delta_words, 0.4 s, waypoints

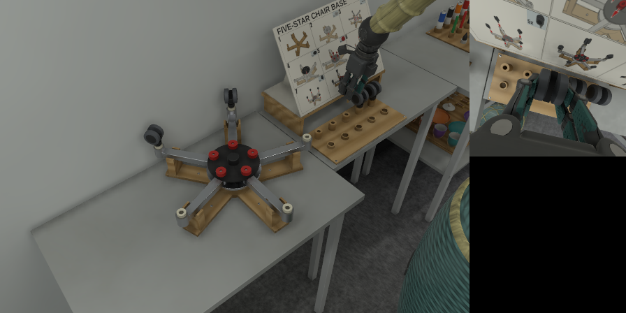R 347 887 1180, -11 98 14, 78 0 62, 41. Camera 1033, -3 71 70, 100 4 0

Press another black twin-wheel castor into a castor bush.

R left 67 up 45 near 59 ccw 14 close 10
